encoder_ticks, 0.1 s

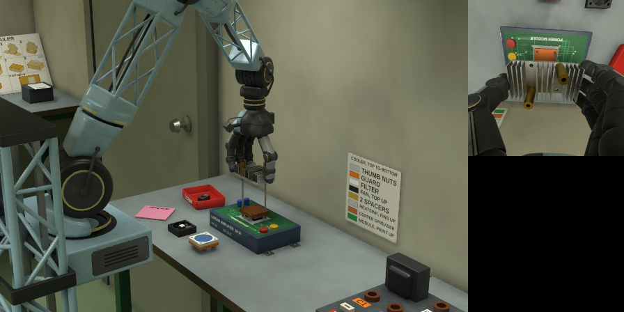R joints 15 26 31 112 -18 47 -61, 645 104 197, 0 0 -100, 5 100 0, 104, tips 0 -66 177, 30 61 179, 0 61 178, -30 61 178. Torso joints 546. Camera -611 -1433 896, 58 75 -32, 79 -61 0
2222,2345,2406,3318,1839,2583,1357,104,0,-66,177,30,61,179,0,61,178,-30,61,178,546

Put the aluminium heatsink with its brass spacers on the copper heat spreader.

2218,2352,2402,3323,1834,2572,1362,89,0,-40,176,30,46,179,0,46,178,-30,44,178,546
